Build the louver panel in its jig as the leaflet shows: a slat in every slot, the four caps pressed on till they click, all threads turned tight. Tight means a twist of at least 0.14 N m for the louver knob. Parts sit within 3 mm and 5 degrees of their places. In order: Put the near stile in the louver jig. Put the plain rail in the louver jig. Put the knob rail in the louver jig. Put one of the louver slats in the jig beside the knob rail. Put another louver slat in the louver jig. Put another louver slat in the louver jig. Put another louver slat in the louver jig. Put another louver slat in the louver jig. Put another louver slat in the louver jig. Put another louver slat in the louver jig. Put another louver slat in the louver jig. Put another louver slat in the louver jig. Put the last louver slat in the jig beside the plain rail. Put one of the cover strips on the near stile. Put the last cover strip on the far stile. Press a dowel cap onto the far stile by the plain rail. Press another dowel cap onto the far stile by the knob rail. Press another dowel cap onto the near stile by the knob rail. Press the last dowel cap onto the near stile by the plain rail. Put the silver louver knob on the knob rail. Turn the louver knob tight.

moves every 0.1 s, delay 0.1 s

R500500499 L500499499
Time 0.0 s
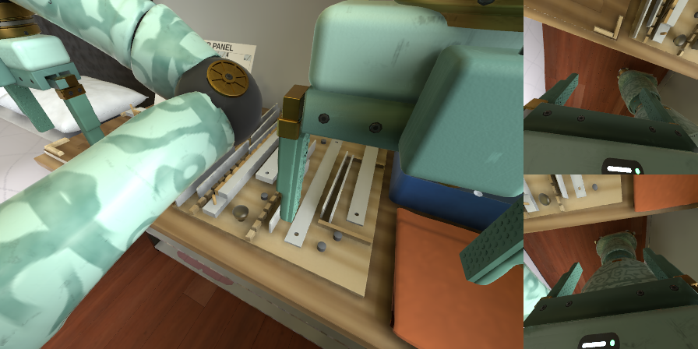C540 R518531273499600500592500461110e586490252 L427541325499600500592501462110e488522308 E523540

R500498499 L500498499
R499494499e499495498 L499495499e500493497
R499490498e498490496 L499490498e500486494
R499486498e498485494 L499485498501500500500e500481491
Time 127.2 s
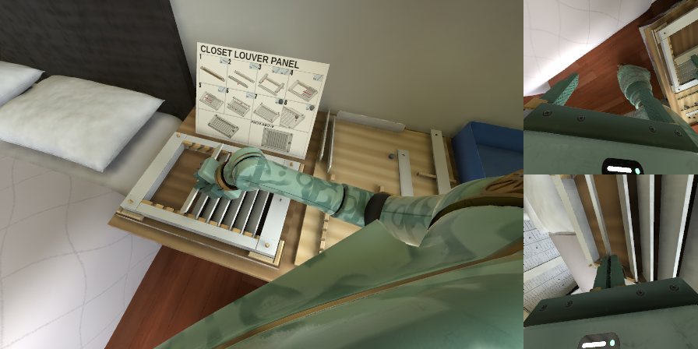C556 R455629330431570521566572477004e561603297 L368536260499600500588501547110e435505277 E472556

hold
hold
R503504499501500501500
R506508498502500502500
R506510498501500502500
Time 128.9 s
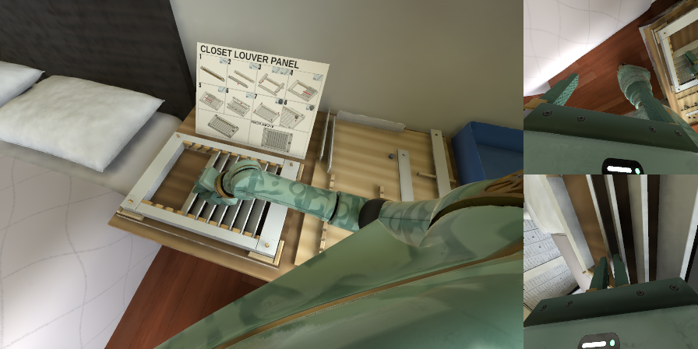C556 R451639331429567523563574479012e559605295 L368536260499600500588501547110e435505277 E472556

hold
R506494498
R511486497
R515475498500500499500
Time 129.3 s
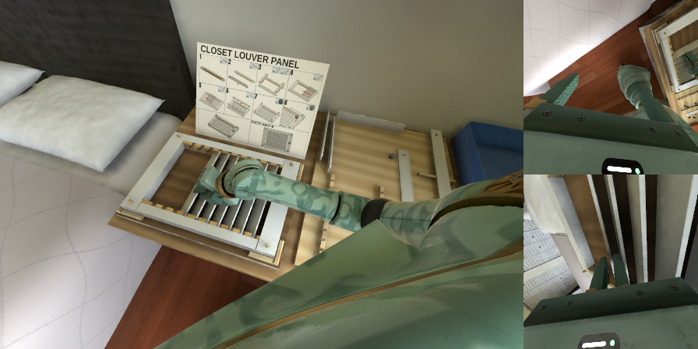C556 R453637330429567523563574479012e560605294 L368536260499600500588501547110e435505277 E472556

R519468502499500498500
R531477510498499494500
R542491518497499490500e529481523
R549499522497499489500
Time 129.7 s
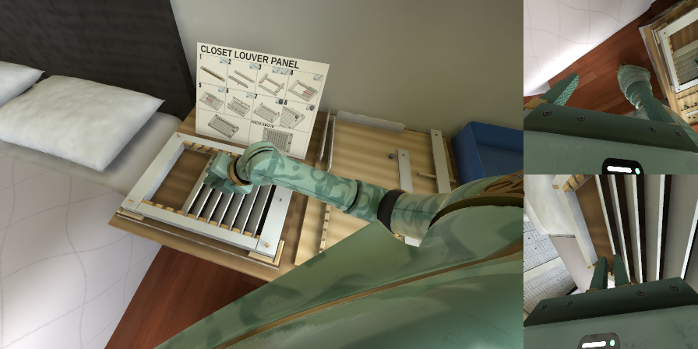C556 R464627333433572521568570478012e568602298 L368536260499600500588501547110e435505277 E472556

R551501522496499488503
R551501522496499488500
R550502522496499488500
R551502523497499488500
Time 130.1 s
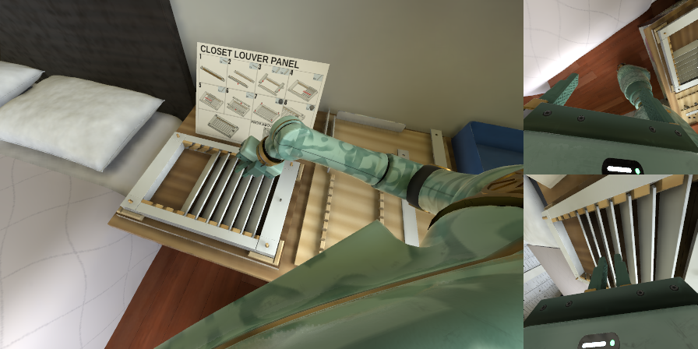C556 R486627342446583517579556476015e581591306 L368536260499600500588501547110e435505277 E472556

R552502523497499488500
R552501522496499488500
R551501522496499488500
R551501522496499487500
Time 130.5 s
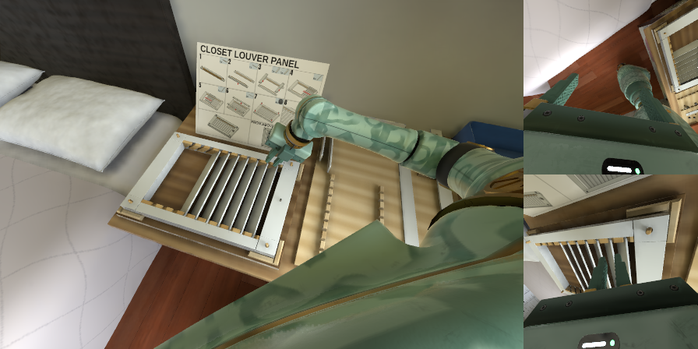C556 R508628352461591512588541475015e592580311 L368536260499600500588501547110e435505277 E472556

R552501522497500487500
R552500522497500488500
R551500521496499488500
R551500522496499488500
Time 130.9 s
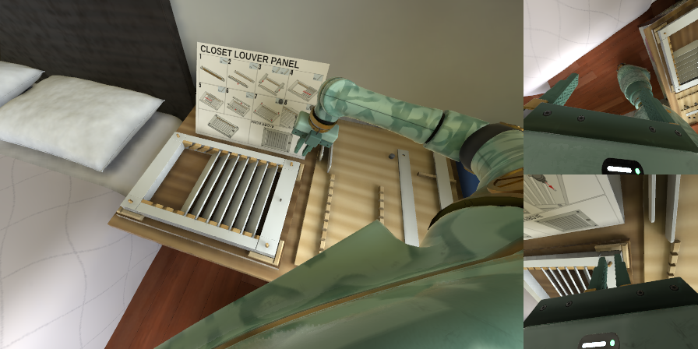C556 R530628362478597506594523474015e599571313 L368536260499600500588501547110e435505277 E472556

R551501522497499488500
R548503520497499489500
R543505517498500490500e498499502
R528510512499500493500
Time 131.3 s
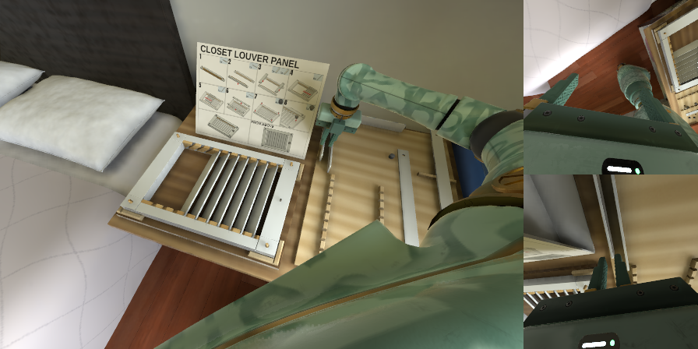C556 R551629371494600501597506475015e601565314 L368536260499600500588501547110e435505277 E472556

R514513505499500496500
R505509501
R501503500
R500500500501500499500
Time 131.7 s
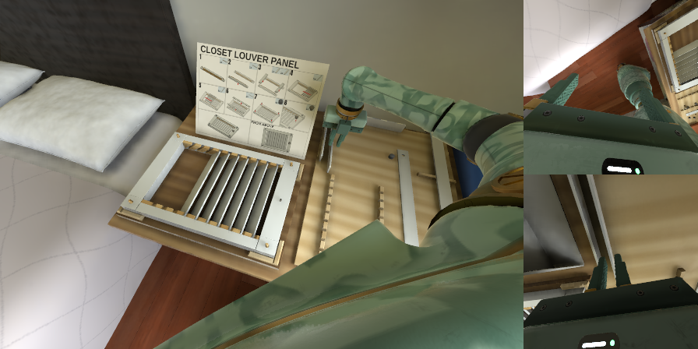C556 R557634373499600499597501474015e600567315 L368537260499600500588501547110e435505277 E472556

hold
hold
R499507500
R499514499500499500500
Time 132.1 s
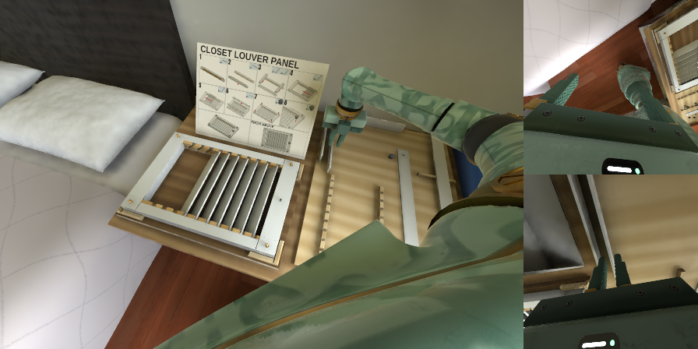C556 R557634374500600500597500474015e599567315 L368537260499600500588501547110e435505277 E472556

R499516499
R500513500
R500508499
hold
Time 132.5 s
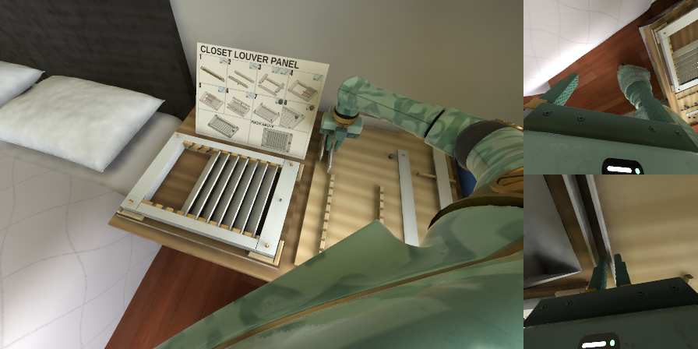C556 R557640373500600500597500475015e597571314 L368537260499600500588501547110e435505277 E472556

hold
hold
R500499500500500500485
hold
hold
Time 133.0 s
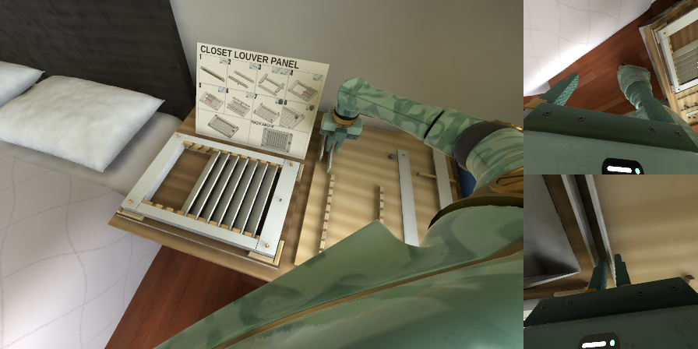C556 R557641373500600500597500475013e597571314 L368537260499600500588501547110e435505277 E472556

hold
hold
hold
R500491500
R500481500
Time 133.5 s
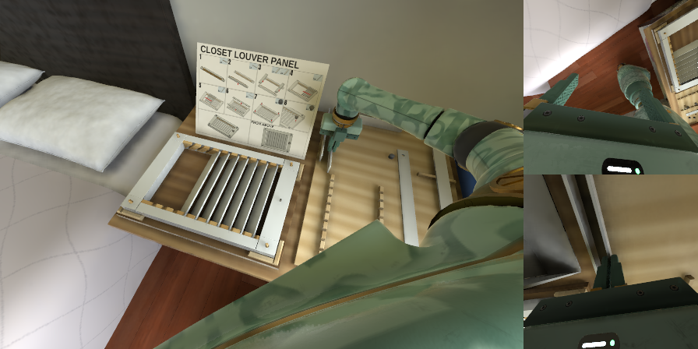C556 R557640373500600500597500475004e597571314 L368537260499600500588501547110e435505277 E472556

R500468499
R500461495500501501500
R498465480501501504500
R495476462501500507500
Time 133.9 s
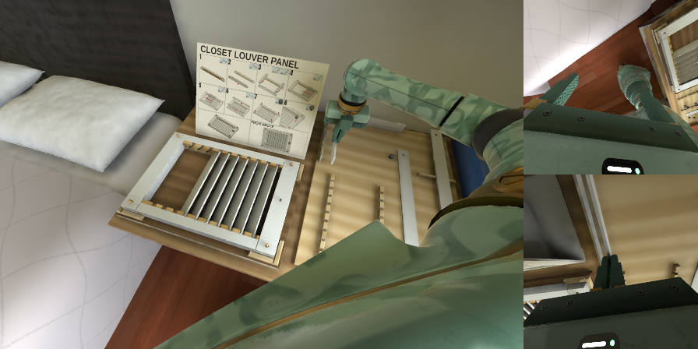C556 R557626372498600501597502475004e601565315 L368537260499600500588501547110e435505277 E472556

R493488450501500509500
R490496445501501510500
R484499445502501511500
R477499447502500512500
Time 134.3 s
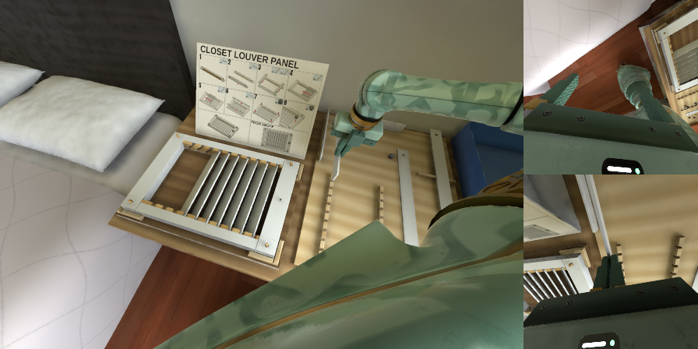C556 R553622351487599505595514474004e615549307 L368536260499600500588501547110e434505277 E472556

R469499450502500513500
R462498455502500514500
R455498463502500513500
R449499470502501513500
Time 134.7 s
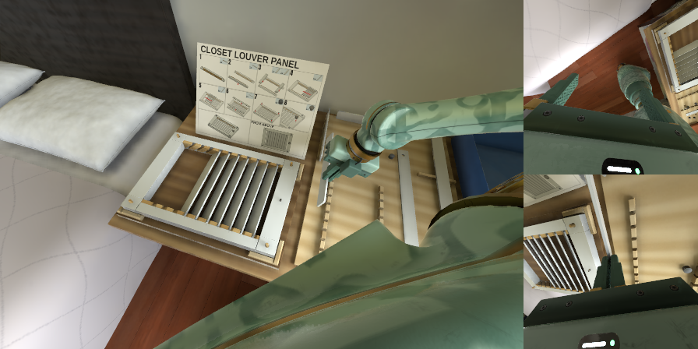C556 R540622331469595509591532474004e618538304 L368537260499600500588501547110e435505277 E472556

R445498478503501512500
R444498485503501511500
R443498491503501510500
R442498496503501509500
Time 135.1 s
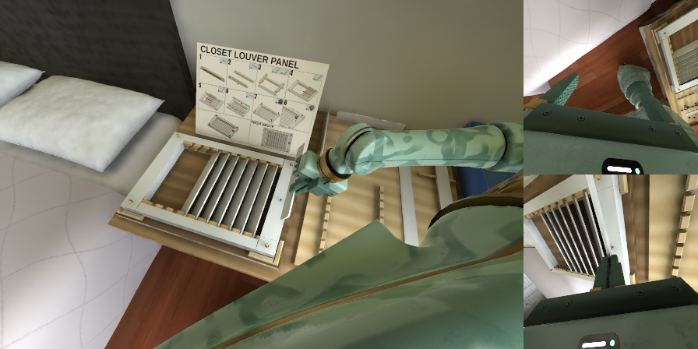C556 R516621323454588513584548474004e614559304 L368536260499600500588501547110e435505277 E472556

R443498500503501508500
R443498503502501508500
R444498506502501508500
R444498508503501507500
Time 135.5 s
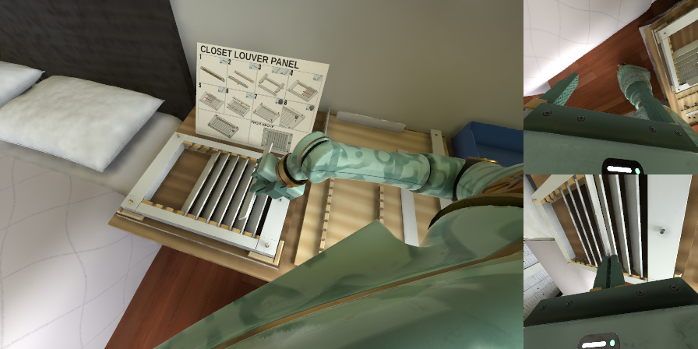C556 R491621323444581516578558475004e596583304 L368537260499600500588501547110e435505277 E472556

R445499510503501507500
R445499512502501507500
R446499513502501506500
R448501513502501506500
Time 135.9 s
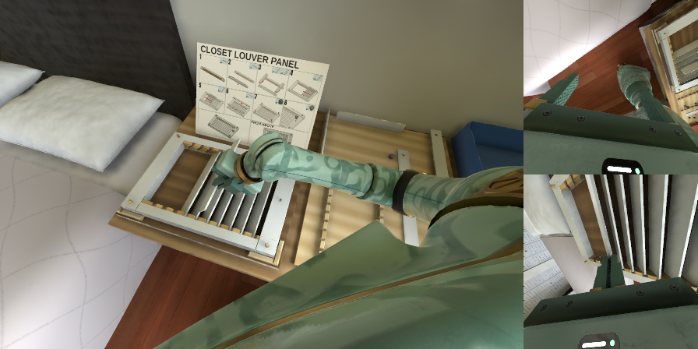C556 R466620327437575519571566476004e574595306 L368537260499600500588501547110e435505277 E472556

R455510511502501505500
R466518509502500504500
R481522505502500503500e488504497
R494521502e498503497
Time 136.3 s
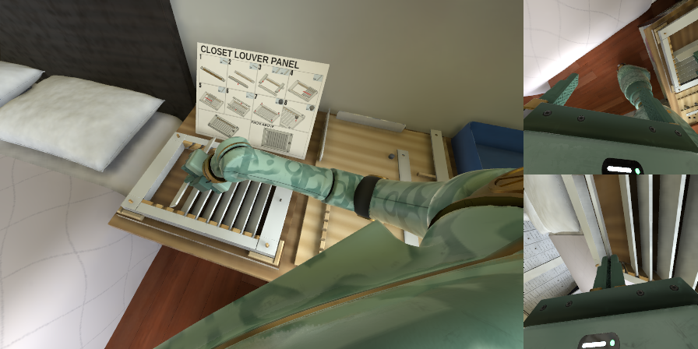C556 R448625332432570521567571478004e557599305 L368537260499600500588501547110e435505277 E472556

R501513501e502503497
hold
hold
hold
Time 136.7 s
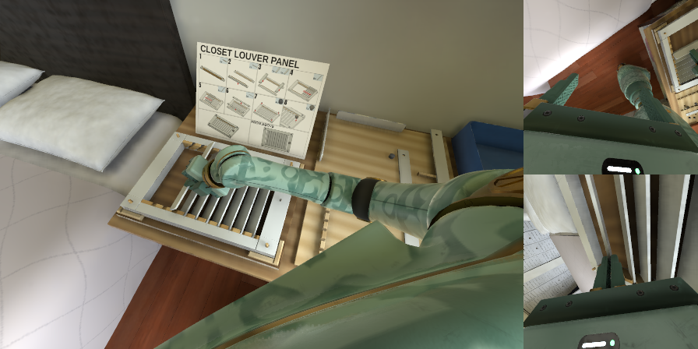C556 R448629332432570522566572478004e556600304 L368536260499600500588501547110e435505277 E472556

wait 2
R503504499500500501500
R505507498500500502500
R504508498501499502500
R503509499501499502500
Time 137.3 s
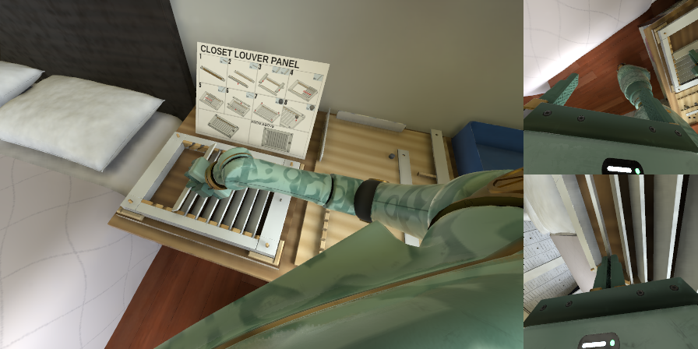C556 R449631332431569522565573478004e558600303 L368536260499600500588501547110e435505277 E472556

R499509500
R496508501
R492508502
R490509503
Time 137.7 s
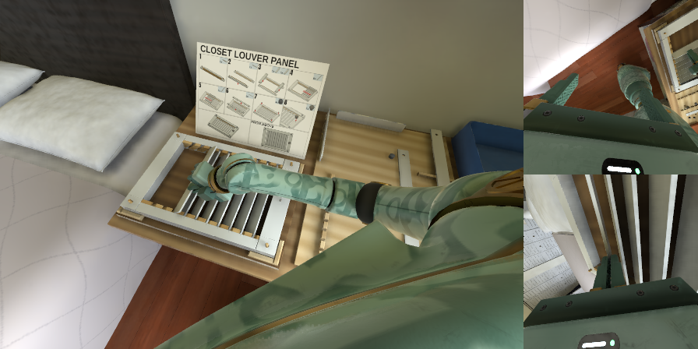C556 R448634332429567522563574479004e558601302 L368536260499600500588501547110e435505277 E472556

R491509502
R493507502500500500510
R496504501500500500508
hold
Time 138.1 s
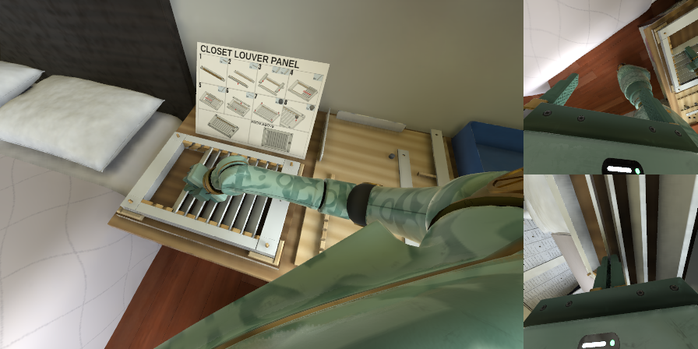C556 R444638333429567522563574479009e554601302 L368536260499600500588501547110e435505277 E472556

hold
hold
hold
R505494498
R511486496
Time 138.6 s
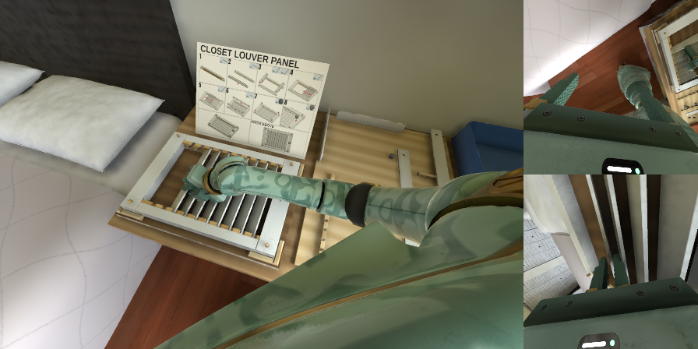C556 R444638333429567522563574479012e553601302 L368536260499600500588501547110e435505277 E472556

R516475497500500499500
R519468500499500498506
R530477506498500496500
R543490512498499494500e535483515
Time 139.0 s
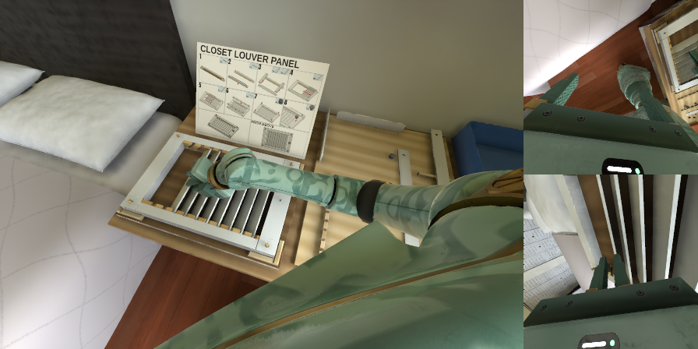C556 R450629332430568522564573478014e559600303 L368536260499600500588501547110e435505277 E472556

R551498514498499493500e540479515
R552501516497499492500
R551502517497499492500
R550501518497499492500
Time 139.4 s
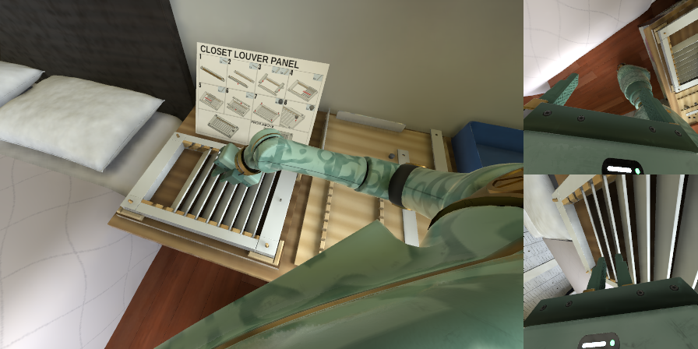C556 R470627338437575519572566477018e575592309 L368536260499600500588501547110e434505277 E472556

R550502519497500492500
R551501521498500492500
R550502522498499492500
R548501523498499492500
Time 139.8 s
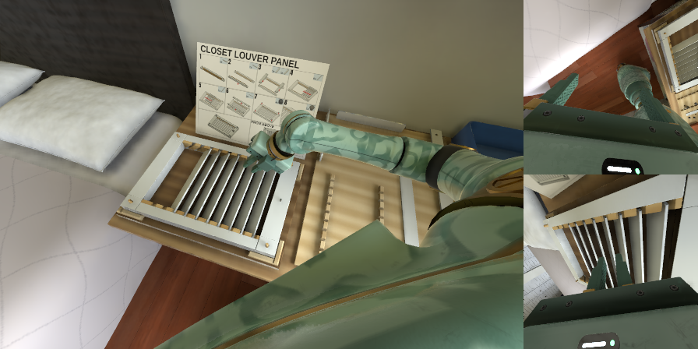C556 R492627346446582516579557475018e590581312 L368536260499600500588501547110e435505277 E472556

R548501525498500492500
R548501526498500492500
R547501527498500492500
R546500527498500492500
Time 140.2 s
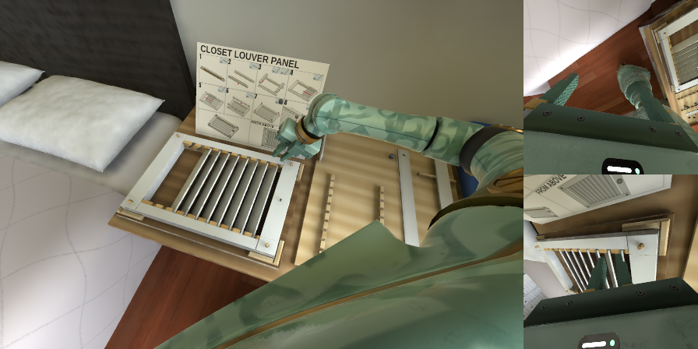C556 R513628357455588513585547474018e600570313 L368536260499600500588501547110e435505277 E472556

R545500528498500492500
R544500529498500492500
R544500530497500492500
R543501531497500492500
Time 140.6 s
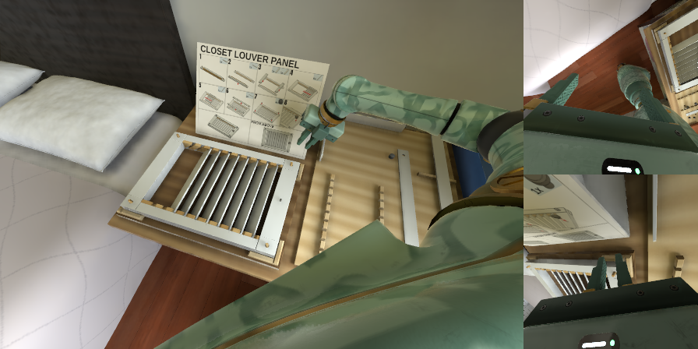C556 R533628370465593510589536473018e603564314 L368536260499600500588501547110e435505277 E472556

R540503530498500492500
R535507526499499493500
R523511517499500495500
R511513509500500497500
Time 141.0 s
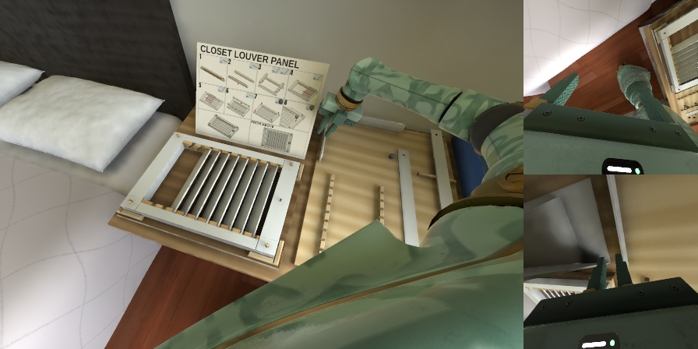C556 R550629382475597506593526473018e600564317 L368536260499600500588501547110e435505277 E472556

R504510503
hold
hold
hold
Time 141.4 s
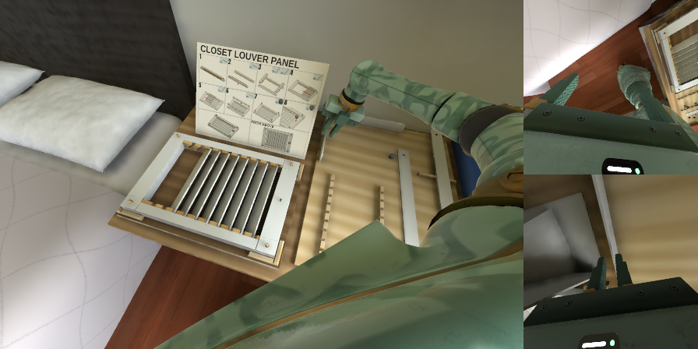C556 R553633385477597506593523473018e597565318 L368536260499600500588501547110e435505277 E472556

R499504499
R499508499
R499512499
R500513500
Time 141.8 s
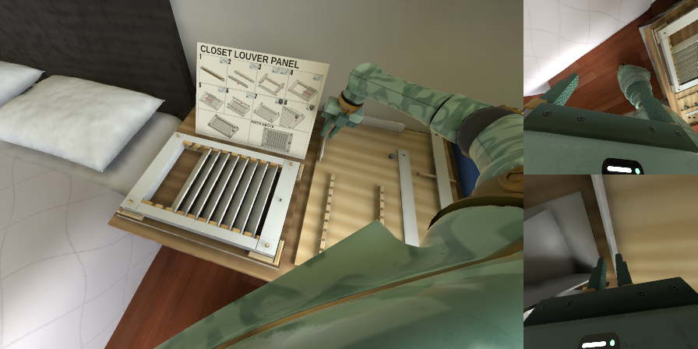C556 R552635385477597506593523473018e597566318 L368536260499600500588501547110e435505277 E472556

R500511500
R500508500
R500504499
hold
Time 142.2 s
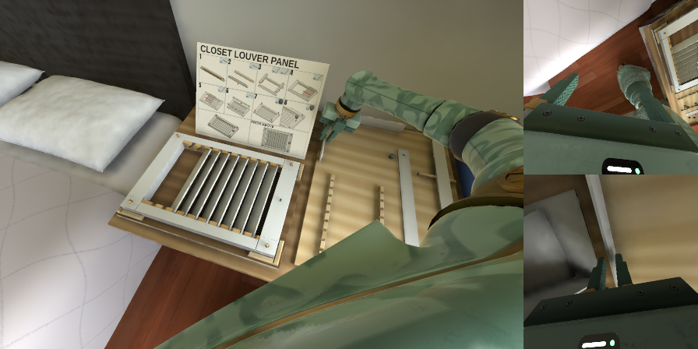C556 R552640385477597506593523473018e595569318 L368536260499600500588501547110e435505277 E472556

hold
hold
R500499500500500500482
hold
R500500500
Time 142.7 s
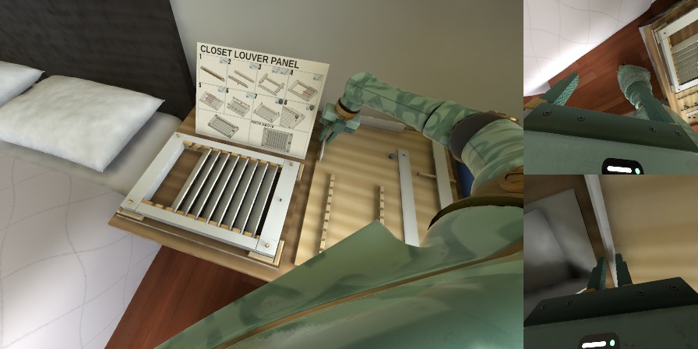C556 R552640385478597506593523473013e595569317 L368536260499600500588501547110e435505277 E472556

hold
hold
hold
R500491500
R500481500
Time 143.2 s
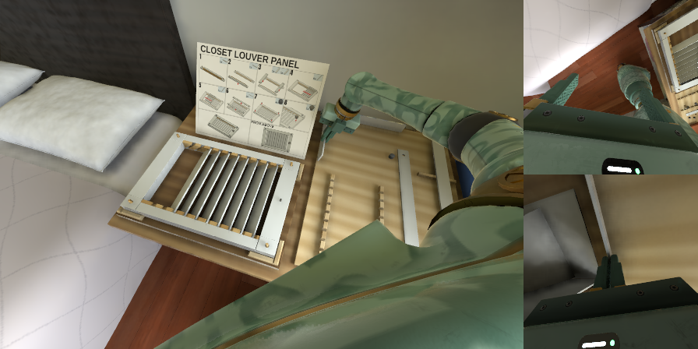C556 R552641385477597506593523473004e595569318 L368536260499600500588501547110e435505277 E472556

R500470499
R499463496500500501500
R499466481500501503500
R498475464501500505500
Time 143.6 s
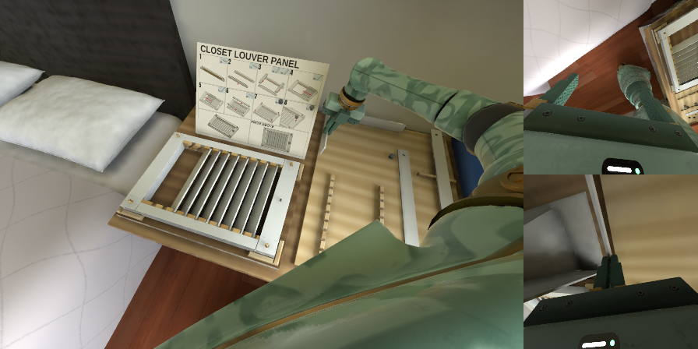C556 R552629384477597507593524473004e599563317 L368536260499600500588501547110e435505277 E472556

R496486452501500506500
R493494447501500507500
R488499446501500507500
R482499447501500508500
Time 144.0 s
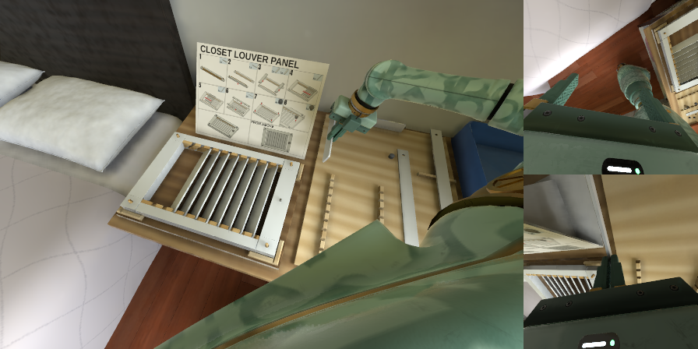C556 R551622366470595510591531473004e613550308 L368536260499600500588501547110e434505277 E472556

R475499450501500509500
R468499453501499509500
R461499459501500509500
R456498465502500508500
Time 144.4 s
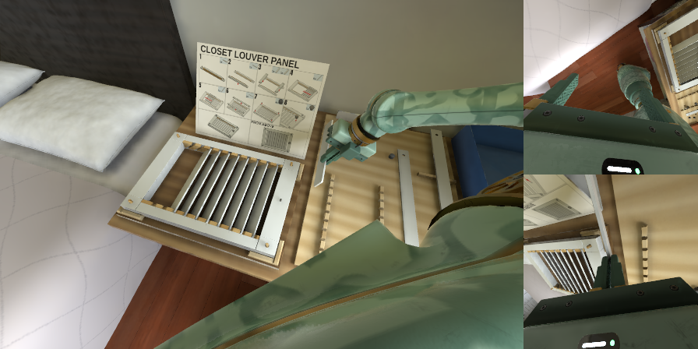C556 R541622345460591512587542473004e618539304 L368536260499600500588501547110e435505277 E472556

R452498472502500508500
R450499478501500508500
R448499484501500507500
R446498488502500506500
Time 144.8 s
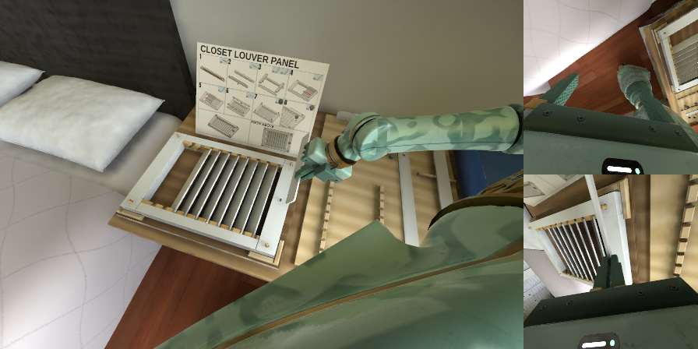C556 R520622332450585514581552474004e615553305 L368536260499600500588501547110e435505277 E472556

R445498492502501506500
R445498496502501506500
R446498499502501505500
R446499500502501505500
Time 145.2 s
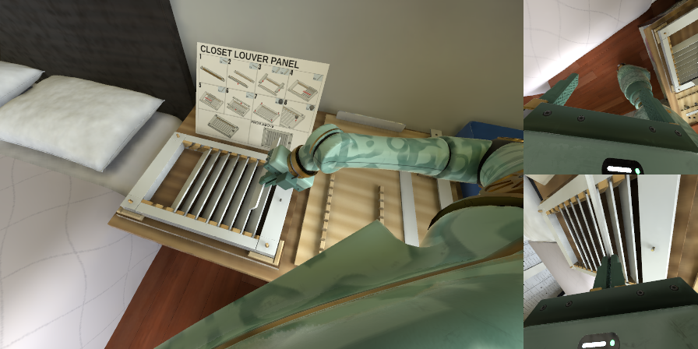C556 R496621329443580517576560475004e600576308 L368536260499600500588501547110e435505277 E472556

R446499502502500505500
R446499504502500504500
R447499506502500504500
R447499508502501504500
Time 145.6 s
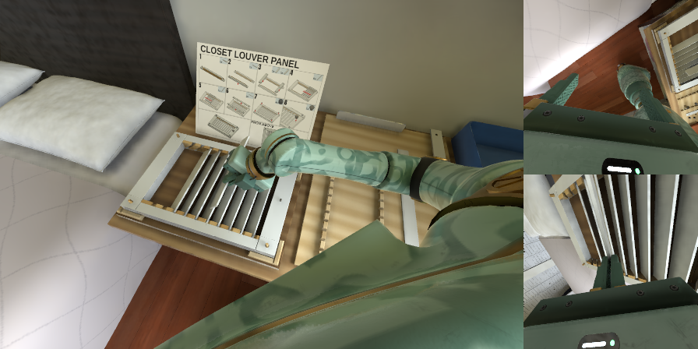C556 R473621330438576519572565476004e578590310 L368536260499600500588501547110e435505277 E472556

R447499509501501504500
R449501508501500504500e454505502
R457510507502500504500e463503499
R467519506502500503500
